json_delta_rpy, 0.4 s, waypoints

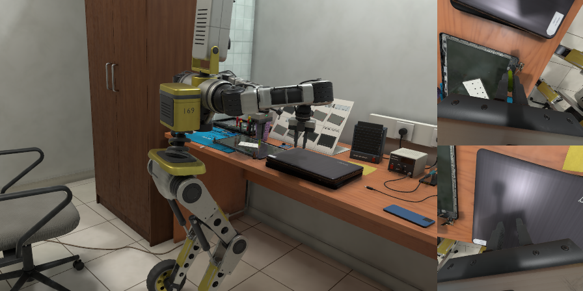R 458 -143 856, 4 4 -100, 62 -79 0, 26. L 372 39 859, -1 2 -100, -95 -30 0, 10. Base. Camera -671 -1324 1320, 49 82 -29, 86 -50 4

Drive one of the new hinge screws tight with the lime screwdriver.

{"right": {"position": {"x": 0.2, "y": 0.0, "z": 0.0}}, "left": {"position": {"x": 0.1, "y": 0.1, "z": 3.4}, "rotation": {"roll": 0.2, "pitch": -0.6, "yaw": 31.0}, "grip": 0.00}, "base": {"forward": -0.1, "left": 0.0, "turn_left": 0.0}}
